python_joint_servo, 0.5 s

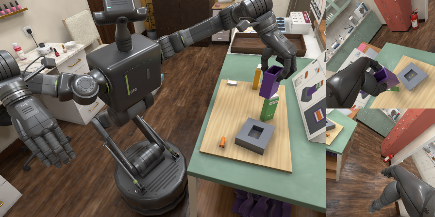R joints 59 129 -19 122 123 -69 14, 306 -413 1093, 0 0 -100, 100 0 0, 96, tips 15 -12 123, 21 106 124, 4 106 125, -13 107 122, -28 104 102. L joints 126 42 -87 89 83 -85 45, 582 199 1086, 0 0 -100, -100 3 0, 30, tips 15 -23 124, 24 -68 126, 7 -68 125, -10 -43 56, -22 -41 51. Torso joints 182. Base. Camera 767 -435 1466, -59 49 -64, 70 70 -11
right.servo_j([1.025, 2.254, -0.333, 2.122, 2.139, -1.201, 0.249])
right.gripper.move(0.096)
right.move_thumb(0.015, -0.012, 0.123)
right.move_index(0.021, 0.106, 0.124)
right.move_middle(0.004, 0.106, 0.125)
right.move_ring(-0.013, 0.107, 0.122)
right.move_little(-0.028, 0.104, 0.102)
left.servo_j([2.195, 0.726, -1.517, 1.545, 1.451, -1.486, 0.793])
left.gripper.move(0.030)
left.move_thumb(0.015, -0.023, 0.124)
left.move_index(0.024, -0.068, 0.126)
left.move_middle(0.007, -0.068, 0.125)
left.move_ring(-0.010, -0.043, 0.056)
left.move_little(-0.022, -0.041, 0.051)
torso.move(0.182)
base.move(0.000, 0.000, 0.000)

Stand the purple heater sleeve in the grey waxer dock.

right.servo_j([1.024, 2.254, -0.332, 2.123, 2.139, -1.200, 0.251])
left.servo_j([2.081, 0.557, -1.593, 1.588, 1.286, -1.452, 1.147])
left.gripper.move(0.016)
left.move_thumb(0.019, -0.049, 0.117)
left.move_index(0.022, -0.053, 0.121)
left.move_middle(0.006, -0.057, 0.121)
left.move_little(-0.022, -0.042, 0.051)
